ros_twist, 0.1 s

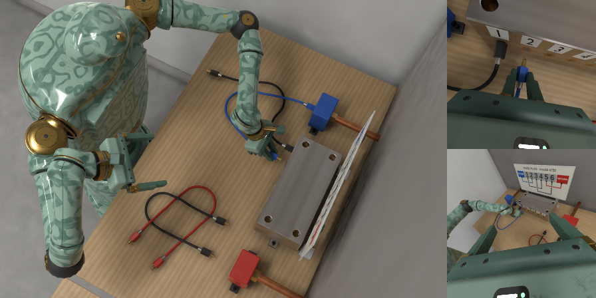R 382 -184 1285, 59 63 -50, 70 -71 -8, 110. L 592 132 877, 52 0 -86, 0 -100 0, 21. Base. Camera 708 -504 2415, -16 35 -92, 88 47 2

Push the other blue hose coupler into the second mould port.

right_twist: {linear: {x: 0.000, y: 0.000, z: 0.000}, angular: {x: 0.00, y: 0.00, z: 0.00}}
right_gripper: {position: 0.110}
left_twist: {linear: {x: 0.076, y: -0.001, z: -0.009}, angular: {x: 0.00, y: 0.00, z: 0.00}}
left_gripper: {position: 0.000}
cmd_vel: {linear: {x: 0.000, y: 0.000}, angular: {z: 0.00}}
